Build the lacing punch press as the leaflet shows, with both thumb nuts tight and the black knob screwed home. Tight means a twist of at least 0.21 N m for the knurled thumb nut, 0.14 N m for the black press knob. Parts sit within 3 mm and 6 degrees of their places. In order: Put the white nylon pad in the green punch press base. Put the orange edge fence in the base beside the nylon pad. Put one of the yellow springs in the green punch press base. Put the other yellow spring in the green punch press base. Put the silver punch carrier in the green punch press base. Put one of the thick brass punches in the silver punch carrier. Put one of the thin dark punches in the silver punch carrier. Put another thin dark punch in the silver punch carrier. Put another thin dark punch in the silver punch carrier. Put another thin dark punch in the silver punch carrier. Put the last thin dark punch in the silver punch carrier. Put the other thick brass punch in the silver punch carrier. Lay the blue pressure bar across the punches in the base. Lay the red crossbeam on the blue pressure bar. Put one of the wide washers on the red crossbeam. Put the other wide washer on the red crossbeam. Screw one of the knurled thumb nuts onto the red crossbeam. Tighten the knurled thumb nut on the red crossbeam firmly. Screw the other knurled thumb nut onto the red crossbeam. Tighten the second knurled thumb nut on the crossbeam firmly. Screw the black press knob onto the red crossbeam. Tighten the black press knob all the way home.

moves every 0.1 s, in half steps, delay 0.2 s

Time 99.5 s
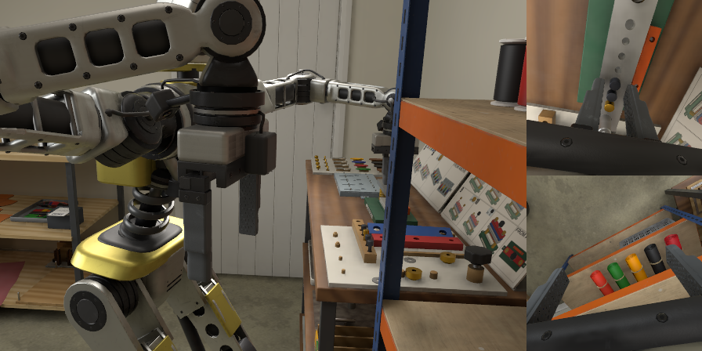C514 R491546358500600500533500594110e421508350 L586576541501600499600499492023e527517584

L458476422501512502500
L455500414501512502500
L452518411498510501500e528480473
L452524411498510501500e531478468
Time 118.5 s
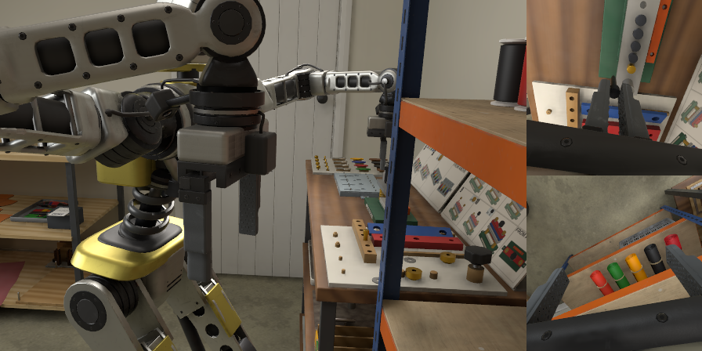C514 R491546358500600500533500594110e421508350 L580564535500600499599500483011e527515584

L522520563502490499500
L512530531
L503526508
hold
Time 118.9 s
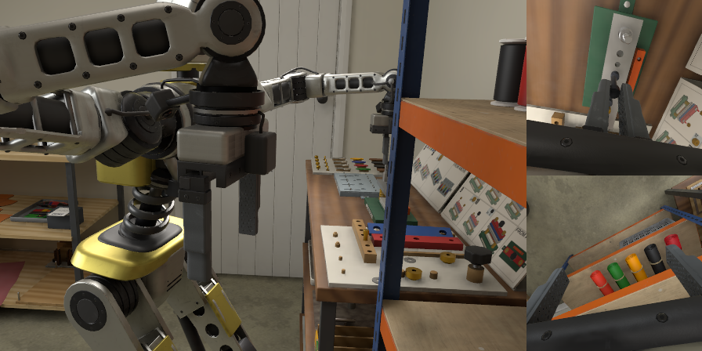C514 R491546358500600500533500594110e421508350 L586566552500600500600500491011e523518586

L500502500
hold
hold
L502508499499498498500
L502516499
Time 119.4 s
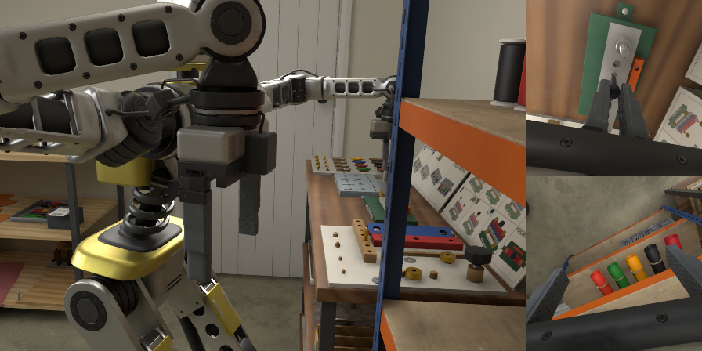C514 R491546358500600500533500594110e421508350 L587569554500600500600500492011e523519587

L502520499
L500522500
L500530500
L500536500
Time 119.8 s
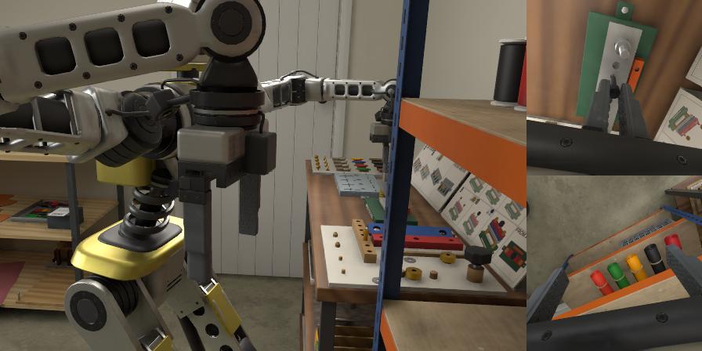C514 R491546358500600500533500594110e421508350 L587572553501600500600499493011e522519587

L500532500
L500522500
hold
L500502500
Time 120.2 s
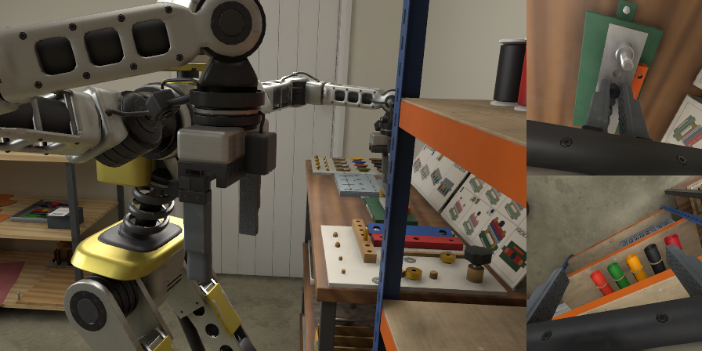C514 R491546358500600500533500594110e421508350 L587579553501600500600499493011e523520587

hold
hold
L500502500500500500513
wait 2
L500500500
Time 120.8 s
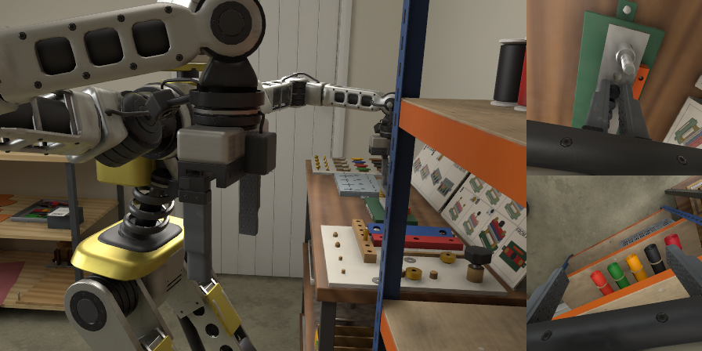C514 R491546358500600500533500594110e421508350 L587580553501600500600499493019e523520587

L500490500
L500472500
L497448492500504500500
L492426479500508500500
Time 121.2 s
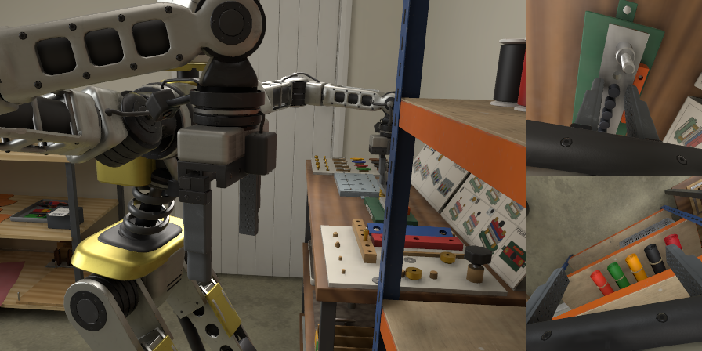C514 R491546358500600500533500594110e421508350 L587579553501600500600499493024e523520587

L482428457500512500500
L471448430500514500500e512476489
L462478412500514500500
L460500404501514502500
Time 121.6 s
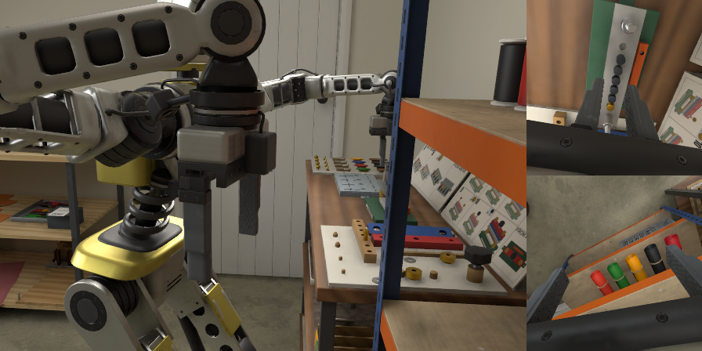C514 R491546358500600500533500594110e421508350 L584565547501600500599499486024e523518586

L458516402500512503500
L460520401498512501500
L459518399498512501500
L459518399500512500500e543472457
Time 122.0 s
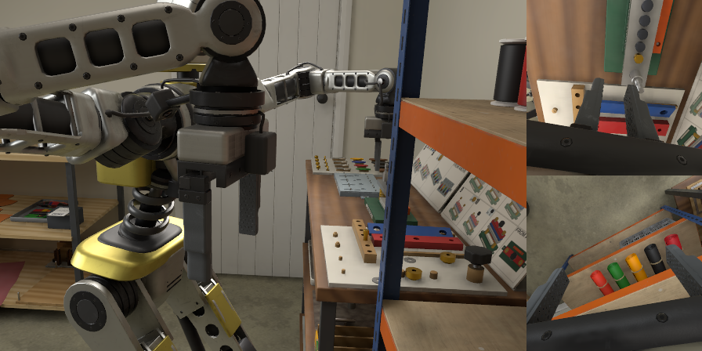C514 R491546358500600500533500594110e421509350 L575565526501600500597499476024e528514582

L458520402500514500500e547470448
L458520402498514501500e548472440
L458520402498512501500e549478431
L460520401498512501500e548478422
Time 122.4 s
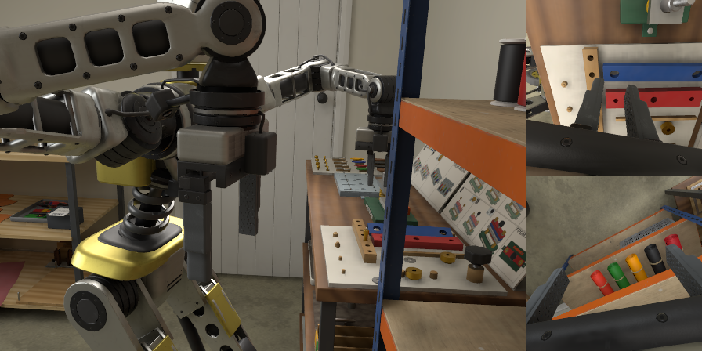C514 R491546358500600500533500594110e421508350 L566569505501600501594499467024e537508573

L464532410498512501500
L471552427498512501500
L481560452498510501500
L491552477
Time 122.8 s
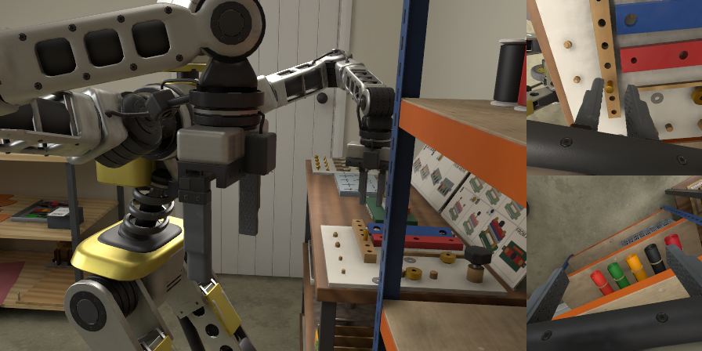C514 R491547358500600500533500594110e421509350 L558575485500600501591500459024e548504557

L498542494499502498500
L500534500499502498500
L501522502
L501510502
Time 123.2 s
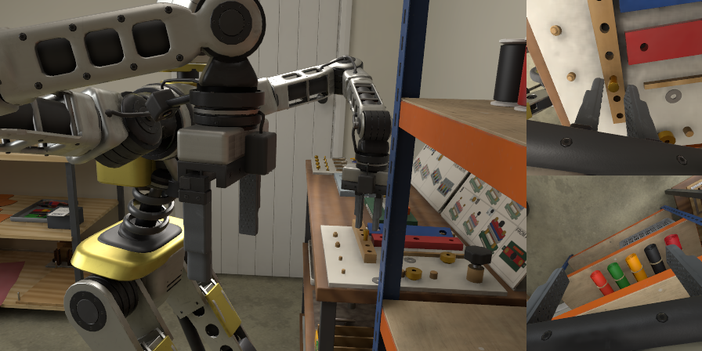C514 R491546358500600500533500594110e421509350 L556586481500600500589500455024e552507549

hold
L500500500
hold
L500498500500500500476
hold
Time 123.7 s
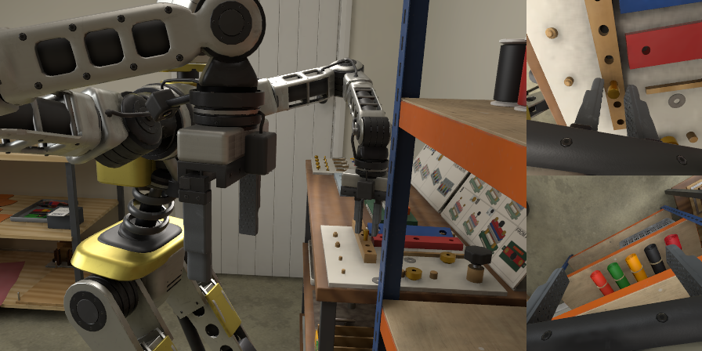C514 R491546358500600500533500594110e421509350 L556588481500600500589500455024e553509549

L500500500
hold
L500492500
L500474500
L502460506500498500500
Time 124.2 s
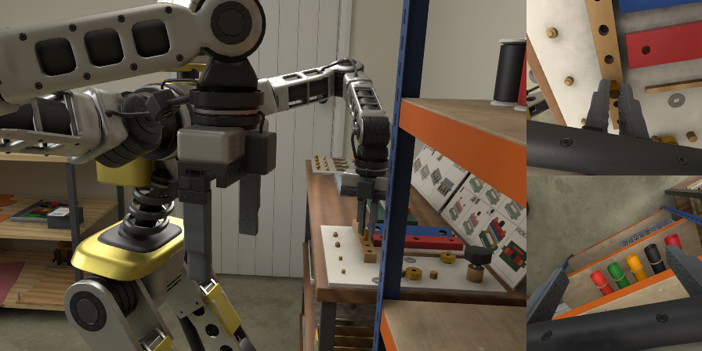C514 R491546358500600500533500594110e421509350 L556588481500600500589500455011e553509549

L506452515500496500500
L516458540500494500500e475484542
L529468570500490500500e464494567
L537478591500488500500
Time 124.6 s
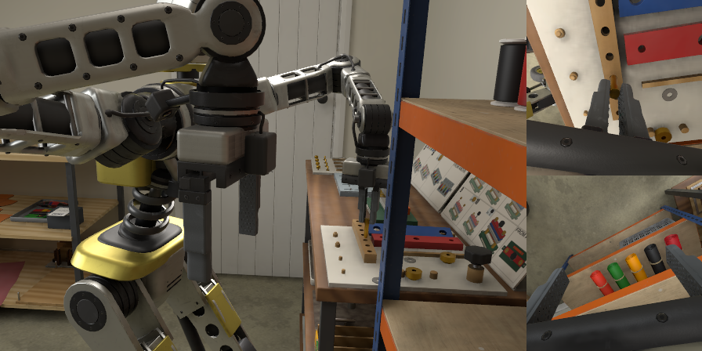C514 R491547358500600500533500594110e421509350 L557581482500600500590500456011e551506552

L540482599501486502500
L540482599501486502500
L540480599502486499500
L539480602502486499500
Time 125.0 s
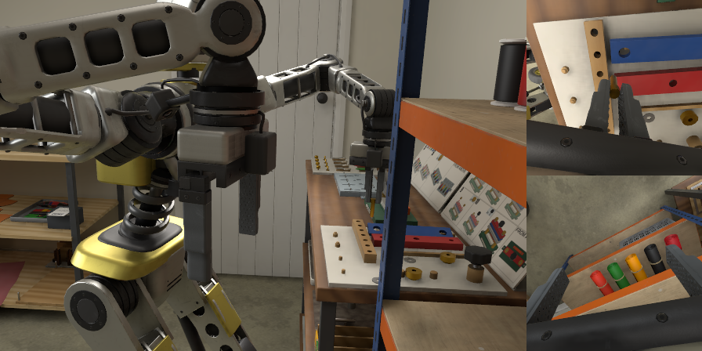C514 R491546358500600500533500594110e421508350 L564575500500600499593500464011e542508568

L541478601502486499500
L541478601502486499500
L540480599502486499500
L540480599501486502500
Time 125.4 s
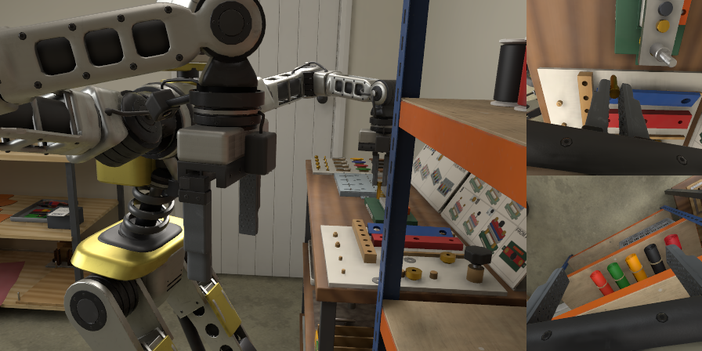C514 R491546358500600500533500594110e421508350 L573570521500600499597500474011e531513581

L542480598501486502500
L540484596502486499500
L537494591502486499500
L528508568502490499500
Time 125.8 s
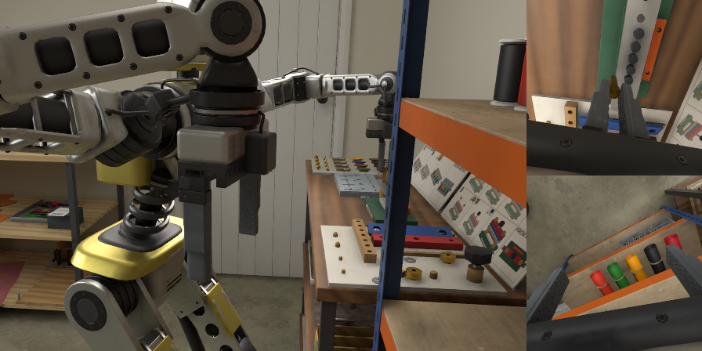C514 R491546358500600500533500594110e421508350 L580567540499600499598500483011e524518586

L515524536502494499500
L505526511
L501514502
hold
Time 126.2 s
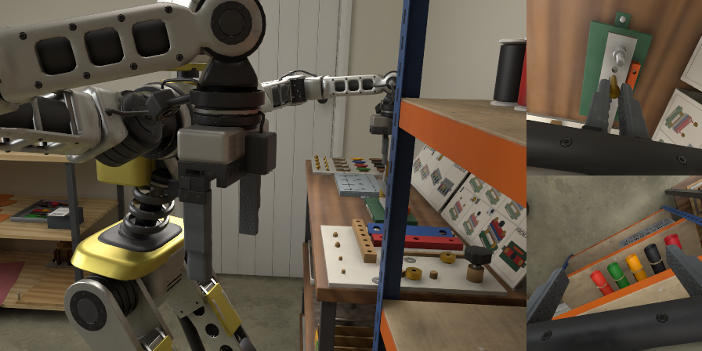C514 R491546358500600500533500594110e421508350 L587567557500600500600500492011e522519587

hold
L499508498499498498500
L500516497
L500520500500500497500
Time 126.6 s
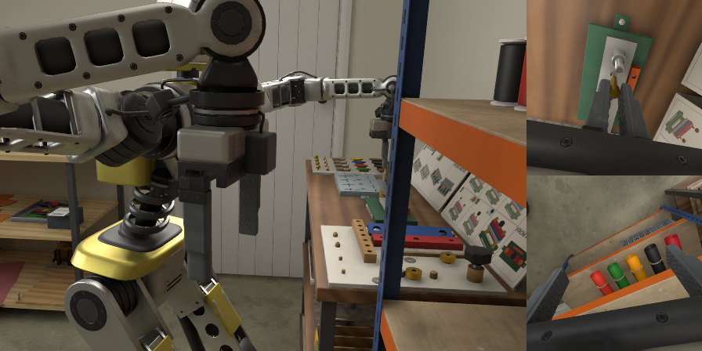C514 R491546358500600500533500594110e421508350 L587569557500600500600500492011e522520587

L500520500500500497500
L500530500
L500536500
L500532500
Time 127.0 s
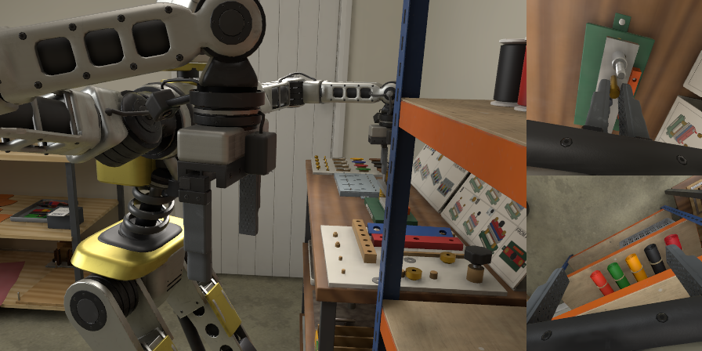C514 R491546358500600500533500594110e421508350 L587573557502600500600498492011e521521588

L500522500
L500510500
hold
hold
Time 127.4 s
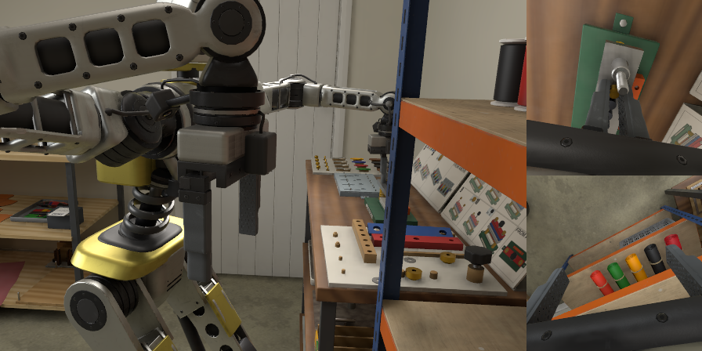C514 R491546358500600500533500594110e421508350 L587580557502600500600498493011e521522588

L500502500500500500513
hold
hold
hold
L500492500
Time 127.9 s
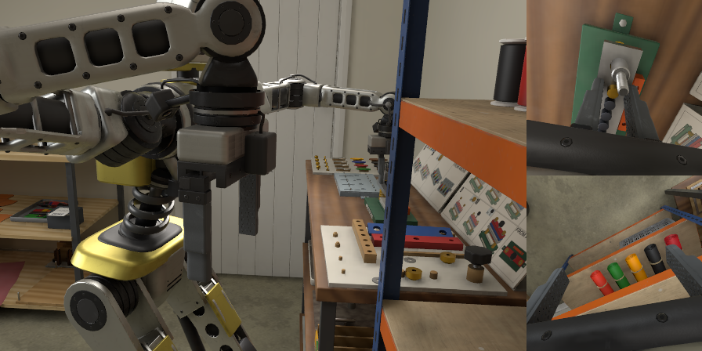C514 R491546358500600500533500594110e421508350 L587580557502600500600498493024e521522588

L500474500500504500500
L499452488500516500500
L498434472503534500500
L498436448506550501505
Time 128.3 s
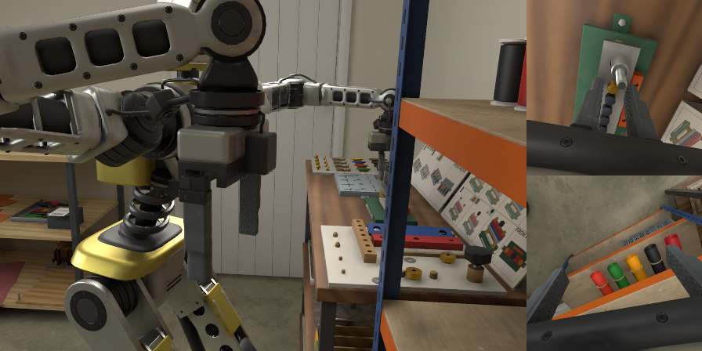C514 R491546358500600500533500594110e421508350 L587576557502600500599498490024e521521588

L497456422508560501500
L496476403507562503507
L494486397507560503500
L494490397507560503504e550464453
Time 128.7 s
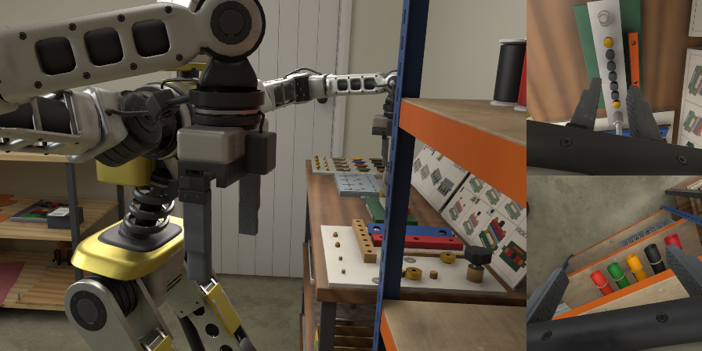C514 R491546358500600500533500594110e421508350 L587565544502600503589500454033e526518585

L494490397505560504500
L494494397505562504504
L492504398505564504500
L495520406506564505503
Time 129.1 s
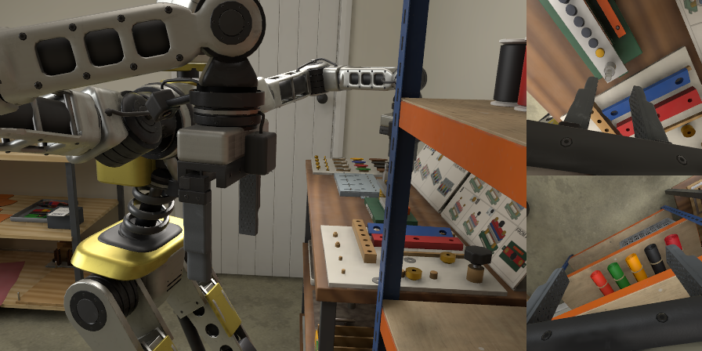C514 R491546358500600500533500594110e421508350 L585563522502600507559505420041e536511575

L496544417505566507500
L496568439505560507500
L498582465503550505500
L499576484502536503500e515520480
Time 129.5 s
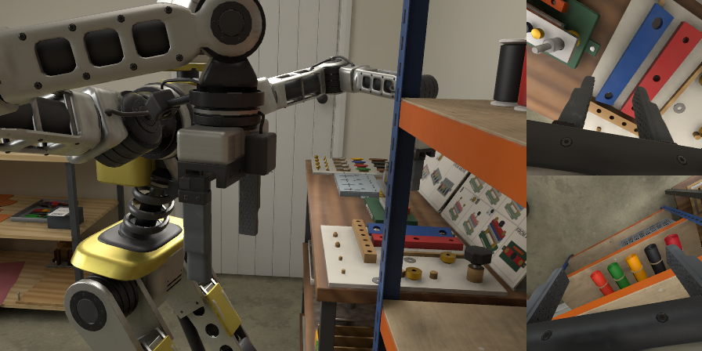C514 R491547358500600500533500594110e421508350 L584569503502599511514511402044e547509561

L501556494501520502500
L502532499500510500500
L500514500
L498504501500500500500
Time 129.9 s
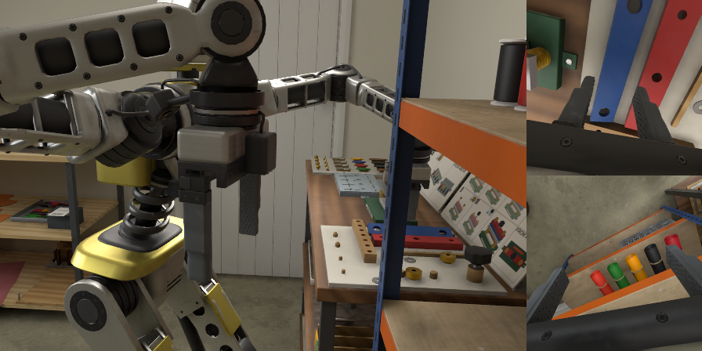C514 R491546358500600500533500594110e421508350 L584583499502599513491513401044e551513555

hold
hold
L498514504
L496532505498500501500
L496542508
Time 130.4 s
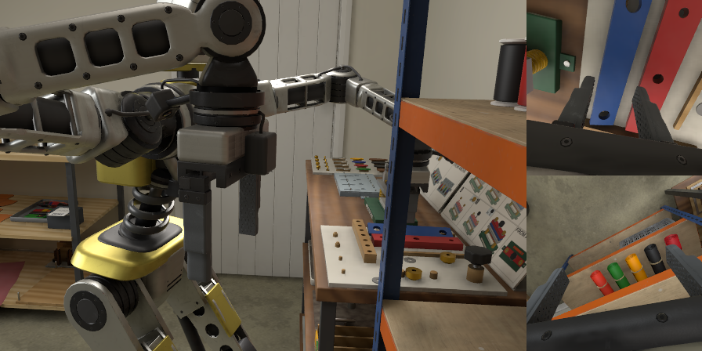C514 R491546358500600500533500594110e421508350 L583584499502599513490513401044e551514555

L497540507
L499532506
L500522503
L501512502
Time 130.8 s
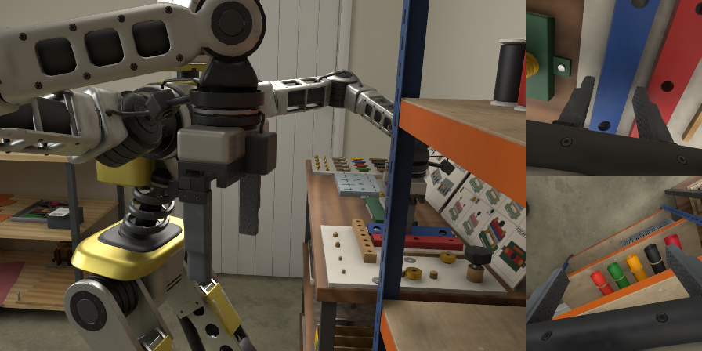C514 R491546358500600500533500594110e421508350 L583592501502599512490512401044e551517556

hold
hold
hold
L499500498500500500460
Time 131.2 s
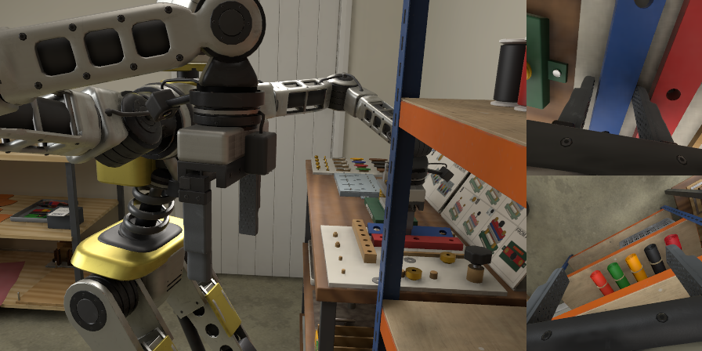C514 R491546358500600500533500594110e421508350 L583595501502599512490512401044e551518556

L499500498500500500460
L500500500500500500462
hold
L500496500
L500492500
L500486497
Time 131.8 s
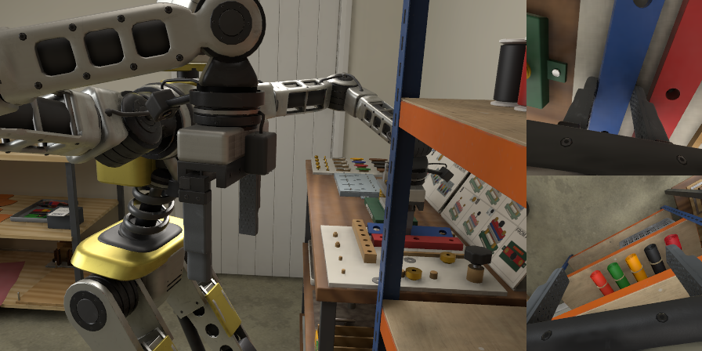C514 R491546358500600500533500594110e421508350 L583595501502599512490512401038e551518556

L500482497
L499476498500502500500
L500464500500504503500
L500446500498512504500
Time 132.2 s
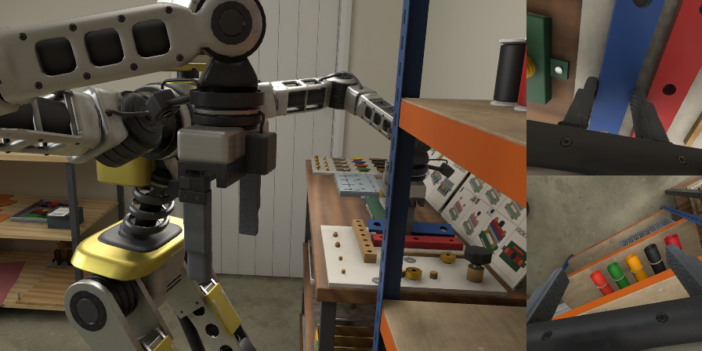C514 R491546358500600500533500594110e421508350 L583592501502599512490512401038e551518556

L500424503497528507500
L500412514498544511500
L500410532496558515500e480470524
L502424552494566516500
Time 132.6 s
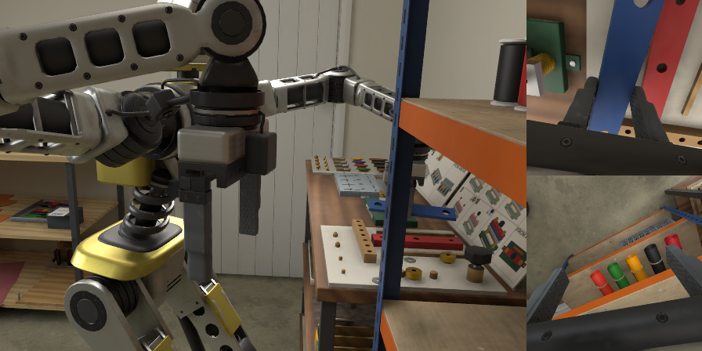C514 R491546358500600500533500594110e421508350 L583579501499599510475510404038e550514558

L504444568491570516500
L506466581491572516500
L507484593489572515500
L507494600488570514500
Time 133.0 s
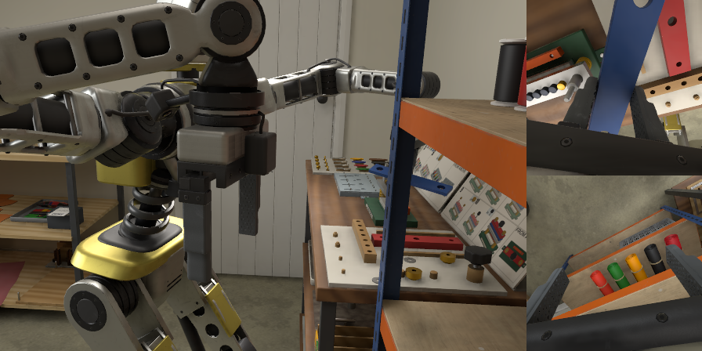C514 R491546358500600500533500594110e421508350 L583565513492599507432500427038e544510565

L506498603486570512500
L507498600486570512500
L508498595486568512500
L506504574487554509500
